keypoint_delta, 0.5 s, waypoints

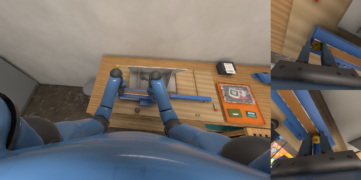R 122 805 396, 0 100 0, 44 0 90, 24. L -118 806 415, 0 100 0, 99 0 17, 32. Base. Camera 1711, 0 89 46, 100 0 0

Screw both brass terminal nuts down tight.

R500500500494501487508501514
